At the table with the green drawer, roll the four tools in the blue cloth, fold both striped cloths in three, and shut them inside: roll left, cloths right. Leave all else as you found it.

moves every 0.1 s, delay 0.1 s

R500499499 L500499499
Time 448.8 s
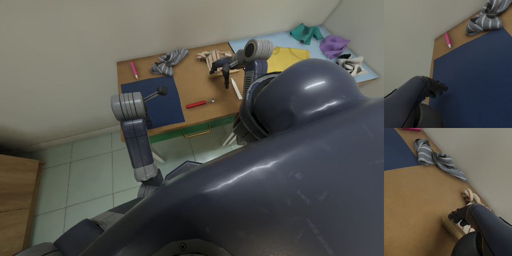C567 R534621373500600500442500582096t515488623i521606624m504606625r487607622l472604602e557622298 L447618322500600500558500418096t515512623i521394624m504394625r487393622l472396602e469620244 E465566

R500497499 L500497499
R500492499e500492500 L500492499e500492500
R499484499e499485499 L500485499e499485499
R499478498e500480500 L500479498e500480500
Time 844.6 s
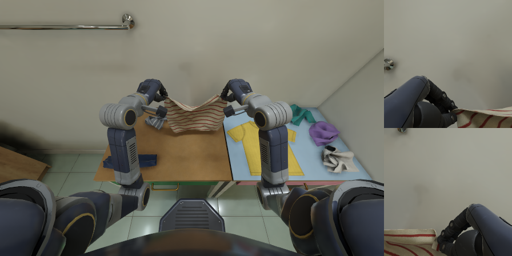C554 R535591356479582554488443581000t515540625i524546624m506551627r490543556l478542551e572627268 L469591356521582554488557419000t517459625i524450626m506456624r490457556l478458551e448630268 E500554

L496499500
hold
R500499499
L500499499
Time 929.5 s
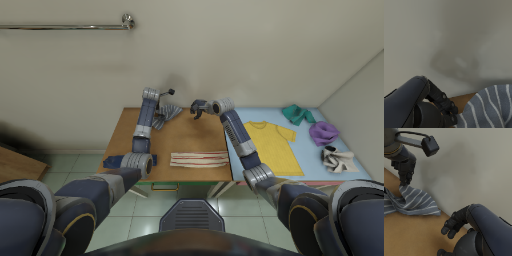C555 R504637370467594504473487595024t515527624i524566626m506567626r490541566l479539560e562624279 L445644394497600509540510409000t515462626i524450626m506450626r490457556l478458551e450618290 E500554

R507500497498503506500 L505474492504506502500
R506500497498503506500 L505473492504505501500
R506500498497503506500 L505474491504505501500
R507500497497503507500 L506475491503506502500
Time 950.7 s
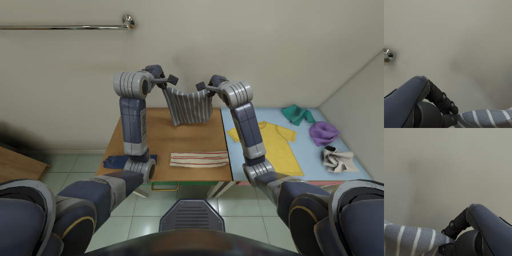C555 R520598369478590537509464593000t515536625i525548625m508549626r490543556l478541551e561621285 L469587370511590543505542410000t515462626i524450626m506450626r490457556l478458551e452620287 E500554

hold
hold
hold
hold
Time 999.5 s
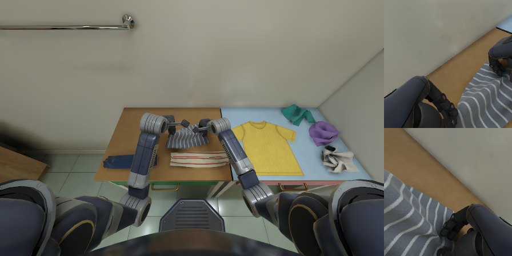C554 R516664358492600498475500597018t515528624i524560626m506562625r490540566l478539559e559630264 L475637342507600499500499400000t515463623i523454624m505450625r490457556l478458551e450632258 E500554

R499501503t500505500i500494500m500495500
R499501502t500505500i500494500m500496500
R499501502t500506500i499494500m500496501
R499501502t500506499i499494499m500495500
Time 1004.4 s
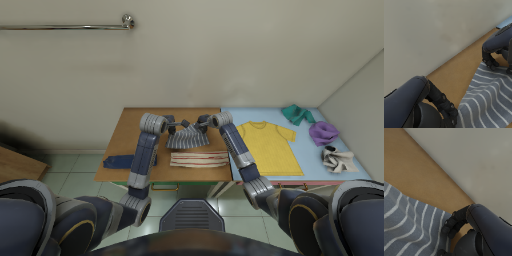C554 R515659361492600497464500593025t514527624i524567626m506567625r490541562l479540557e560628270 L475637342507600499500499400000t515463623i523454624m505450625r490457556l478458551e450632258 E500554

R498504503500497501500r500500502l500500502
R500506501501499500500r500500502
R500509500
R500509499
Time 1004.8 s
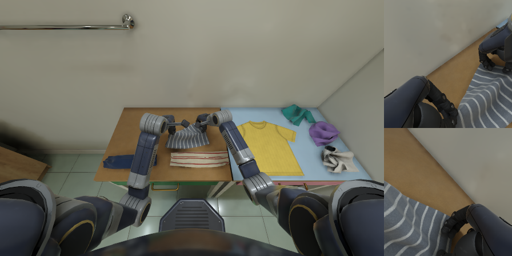C555 R514661363492600496460500591026t514526624i524567626m506567625r490541565l478540559e561627272 L475637342507600499500499400000t515463623i523454624m505450625r490457556l478458551e450632258 E500554

R499508499l501499500
R500506499
R500504499
Rt501500501m500501501
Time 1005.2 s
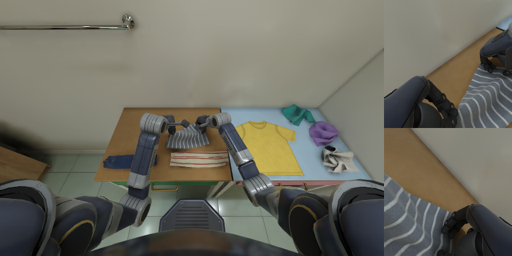C554 R514664363492600497460500591026t514526624i524567626m506567625r490541566l479539559e560628272 L475637342507600499500500400000t515463623i523454624m505450625r490457556l478458551e450632258 E500554

hold
hold
R500504499
Rt500504500i500495500m500498501
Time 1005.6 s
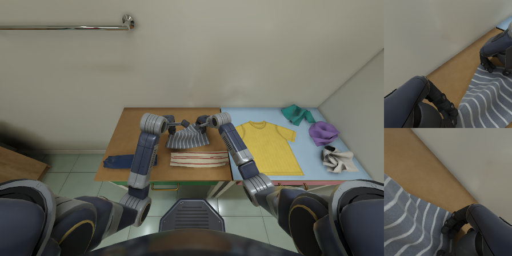C554 R514664364492600497460500591026t515526625i524567626m506567625r490541566l479539559e560628272 L475637342507600499500499400000t515463623i523454624m505450625r490457556l478458551e450632258 E500554

Rt500506500i500494500m500496501
Rt500507500i500493500m500495500
Rt500506500i499493500m500495500
Rt500507500i499493500m500495500
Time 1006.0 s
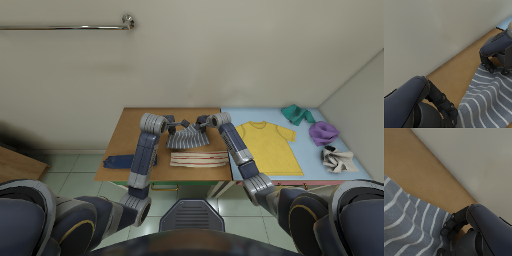C554 R514664364492600497460499591018t515529625i524561626m506563625r490541566l479539559e561628272 L475637342507600499500499400000t515463623i523454624m505450625r490457556l478458551e450632258 E500554

Rt500507499i500493499m500495500
Rt500503499i500493499m500495500
Ri500494499m500495500
Ri500495500m500495500
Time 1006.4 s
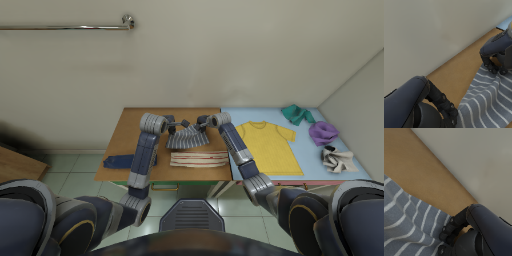C554 R514664364492600497460500591005t516534625i524553625m506557625r490541566l479539559e560628273 L475637342507600500500500400000t515463623i523454624m505450625r490457556l478458551e449632258 E500554

Ri500496499m500495500
Rm500495500
Rm500495500
Rt499502500i500501501m500499500
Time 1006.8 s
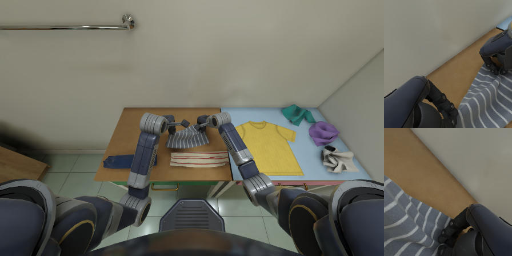C554 R514664364492600497460499591001t516533624i524548625m506551625r490541566l479539559e561628272 L475637342507600500500500400000t515463623i523454624m505450625r490457556l478458551e450632258 E500554

Rt500507498i499500500m500499499r500500499
Rt500512497i498497499m499497498r500500497l500500498
Rt500512497l501500497
Ri499496499r500500497
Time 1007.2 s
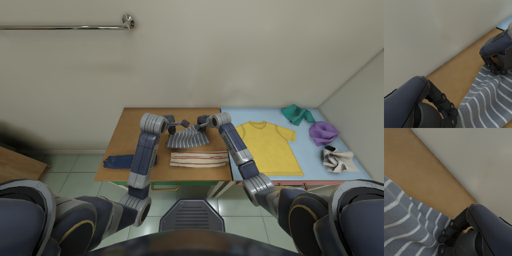C554 R514664364492600497460499591000t516535624i523548625m506550625r490540564l479539558e560628272 L475637342507600500500500400000t515463623i523454624m505450625r490457556l478458551e450632258 E500554

Rm500496498r500500497l501501497
Ri499495498
Rm500495498r500500497l500500498
Rt500511496r499500497l500500498
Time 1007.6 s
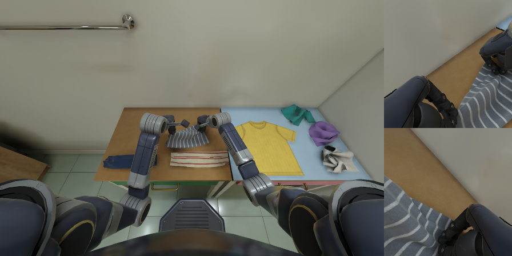C554 R514664364492600497460499591000t516535625i523547625m506550625r491540561l480540555e560628272 L475637342507600499500499400000t515463623i523454624m505450625r490457556l478458551e450632258 E500554

Rl500500498
Rt500512497r500501497l500501498
Rr500501498
Rl500501499
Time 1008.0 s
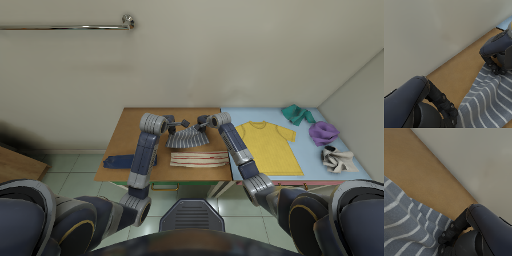C554 R514664364492600497460499591000t516535625i523547624m506549625r490541557l479540552e561628272 L475637342507600499500500400000t515463623i523454624m505450625r490457556l478458551e450632258 E500554

Rm500495498r500501499l500501499
Ri499496498
Rr500501499l500501499
Rt500513496i499495498r499502499
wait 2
R500503498
R500501497e504499501
R500496497499501500500m499494497
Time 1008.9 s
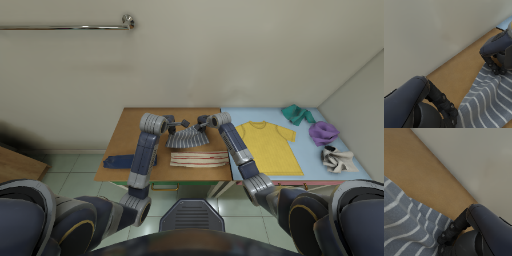C554 R514664364492600497460500591000t516535625i524546624m507549625r490543556l478542551e560628272 L475637342507600499500499400000t515463623i523454624m505450625r490457556l478458551e450632258 E500554

R501492498
R501488499500502500500
R502486498
R502486497501502500500
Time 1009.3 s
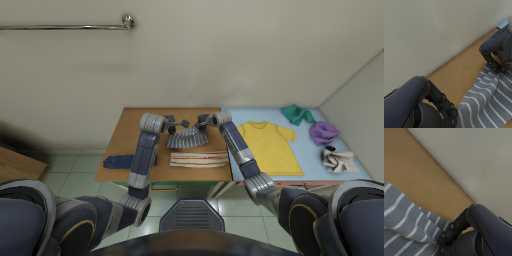C555 R514660363492600496462500592000t515535625i524546624m507548625r490543556l478542551e562627273 L475637342507600499500499400000t515463623i523454624m505450625r490457556l478458551e449632258 E500554

R504487497500503500500
R505487496500503500500
R506486494500504500500
R506486493500504500500
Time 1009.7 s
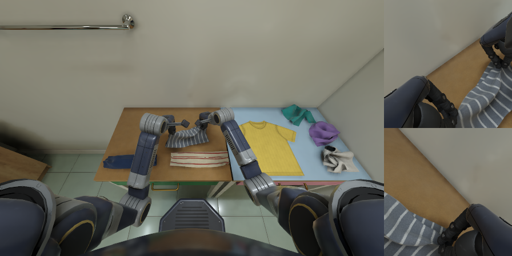C554 R516654362492600497466500594000t515535625i524546624m507548625r490543556l478542551e562627272 L475637342507600499500499400000t515463623i523454624m505450625r490457556l478458551e450632258 E500554

R506485493500504500500
R507486493500504500500
R507487492500504500500
R507487491500505500500
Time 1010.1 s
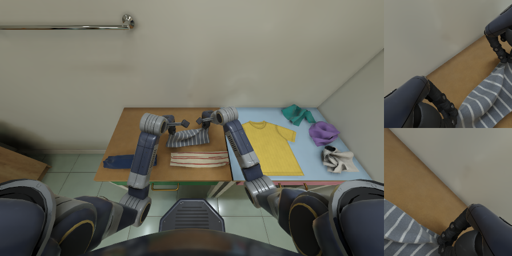C554 R519648359491600498472499596000t515535625i524546624m507548625r490543556l478542551e562628271 L475637342507600499500499400000t515463623i523454624m505450625r490457556l478458551e450632258 E500554

R507488490499505500500
R507488490499505500500
R506488489500505500500
R506489489500505499500
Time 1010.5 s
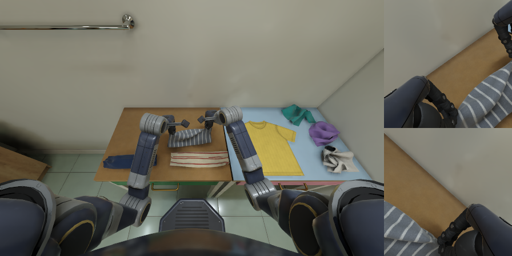C554 R522643355491600498480500598000t515535625i524545624m507548625r490543556l478542551e562629269 L475637342507600499500499400000t515463623i523454624m505450625r490457556l478458551e449632258 E500554

R506490489500506499500
R505490487500506500500
R505492486500506500500
R505494486500506500500
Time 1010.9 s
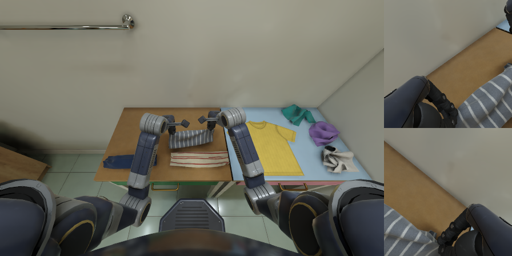C554 R525638350491600499489500599000t515535625i524545624m507548625r490543556l478542551e561630266 L475637342507600499500499400000t515463623i523454624m505450625r490457556l478458551e449632258 E500554

R503495486500505500500
R502496489499504500500
R501498493
R501499497500501500500
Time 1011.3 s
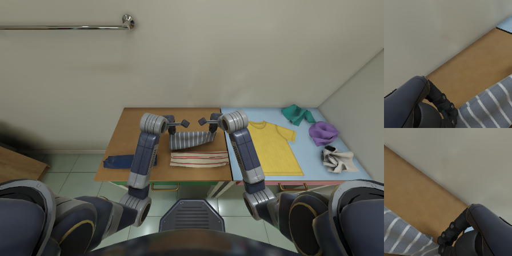C554 R526636345491600500496500600000t515535625i524545624m507548625r490543556l478542551e560631262 L475637342507600499500499400000t515463623i523454624m505450625r490457556l478458551e449632258 E500554

hold
hold
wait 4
R499498501 L500498501
R499496503499500500500 L499496503
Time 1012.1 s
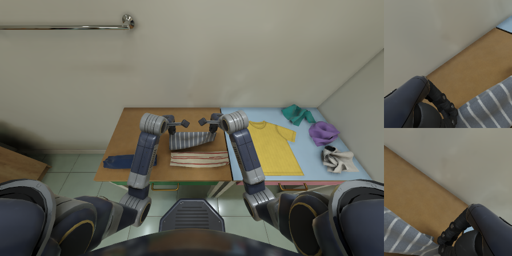C554 R526636344491600500496500600000t515535625i524545624m507548625r490543556l478542551e560631262 L475637342507600499500499400000t515463623i523454624m505450625r490457556l478458551e449632258 E500554

R500493505498500500500 L499493507498500500500
R500489508498501500500 L500490510497500500500
R501488511497501500500 L500488511497500500500
R501488511497500500500 L500487511497500500500
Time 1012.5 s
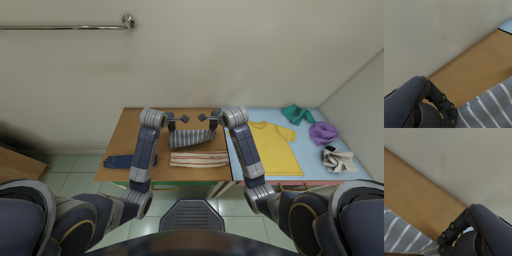C554 R526634347491600497497503600000t515535625i524545624m507548625r490543556l478542551e561629268 L475634345507600497500497400000t515463623i523454624m505450625r490457556l478458551e451631264 E500554

R500487511497500500500 L500487512497500500500
R499487510497501500500 L500488512497501500500
R500488510497501500500 L500488512497501500500
R500488511497500500500 L500487512497500500500
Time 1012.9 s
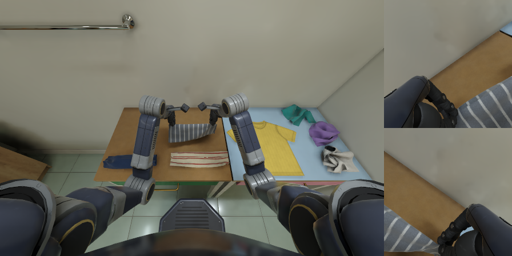C555 R526628352491599492498508600000t515535625i524545624m507548625r490543556l478542551e562625278 L475629350507599492499492400000t515463623i523454624m505450625r490457556l478458551e452627274 E500554

R500488511497500500500 L500488511497500500500
R500489509497501500500 L500489510497500500500
R500492506 L500492507
R500495503499500500500 L500495503499500500500
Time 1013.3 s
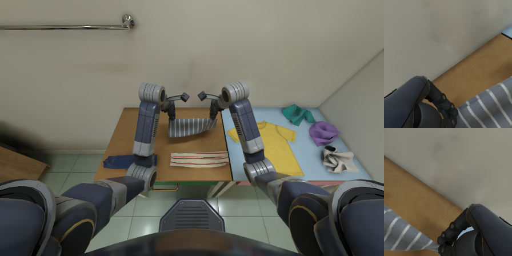C555 R526624356491599488498512599000t515535625i524546624m507548625r490543556l478542551e562620286 L475624355507599487499487401000t515463623i523454624m505450625r490457556l478458551e454622283 E500554

R500497500 L499497501
hold
hold
hold
